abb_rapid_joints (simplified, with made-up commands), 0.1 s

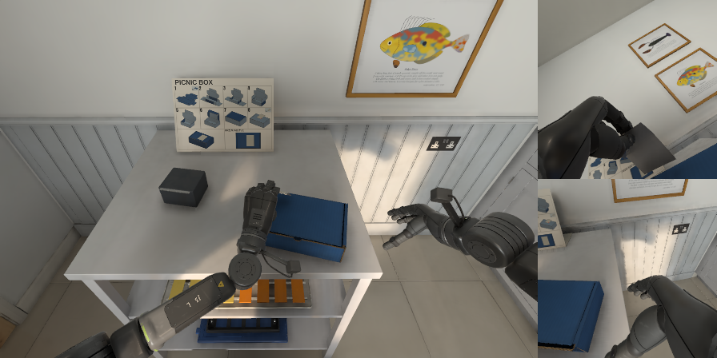R joints 29 60 -37 111 48 -50 77, 498 -253 991, 17 59 -79, 92 -37 -8, 96, tips 15 -12 123, 21 106 124, 4 107 125, -13 107 121, -28 104 102. L joints 24 19 -52 93 -82 -43 104, 566 40 1022, 93 -14 -34, -33 5 -94, 0, tips 15 -45 123, 21 -53 126, 6 -54 126, -12 -46 120, -28 -50 109. Torso joints 390. Base. Head 6 41. Camera 76 7 1491, 76 7 -65, 10 -100 0
T_ROB_R: MoveAbsJ [28.6,60.0,-36.5,110.7,48.3,-50.2,77.4], v10, fine, tool0;
T_ROB_R: g_MoveTo 96.0;
T_ROB_R: Set_thumb [15.0,-12.0,122.9];
T_ROB_R: Set_index [21.1,105.9,124.2];
T_ROB_R: Set_middle [3.6,106.7,124.8];
T_ROB_R: Set_ring [-12.6,107.2,121.4];
T_ROB_R: Set_little [-27.7,104.3,102.0];
T_ROB_L: MoveAbsJ [24.1,18.9,-52.5,93.0,-81.8,-43.0,104.0], v10, fine, tool0;
T_ROB_L: g_MoveTo 0.0;
T_ROB_L: Set_thumb [15.0,-44.7,122.8];
T_ROB_L: Set_index [20.7,-52.9,125.5];
T_ROB_L: Set_middle [6.1,-54.3,125.7];
T_ROB_L: Set_ring [-11.7,-45.7,119.7];
T_ROB_L: Set_little [-27.9,-49.6,108.9];
Set_torso [390.1];
Set_base [0.0,0.0,0.0];
Set_head [5.6,40.5];

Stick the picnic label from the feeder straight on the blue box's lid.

T_ROB_R: MoveAbsJ [28.7,60.0,-36.5,110.8,48.3,-50.3,77.5], v10, fine, tool0;
T_ROB_R: Set_thumb [14.7,-12.2,122.9];
T_ROB_R: Set_index [21.1,106.0,124.0];
T_ROB_R: Set_middle [3.7,106.8,124.8];
T_ROB_R: Set_ring [-12.5,106.3,121.2];
T_ROB_L: MoveAbsJ [24.7,12.0,-55.6,89.4,-85.1,-46.0,102.6], v300, fine, tool0;
T_ROB_L: Set_thumb [20.9,-78.3,103.0];
T_ROB_L: Set_index [19.3,-28.7,112.7];
T_ROB_L: Set_middle [5.0,-41.1,118.6];
T_ROB_L: Set_ring [-11.6,-45.3,119.6];
T_ROB_L: Set_little [-27.8,-49.5,108.9];
Set_torso [389.3];
Set_head [5.4,40.5];
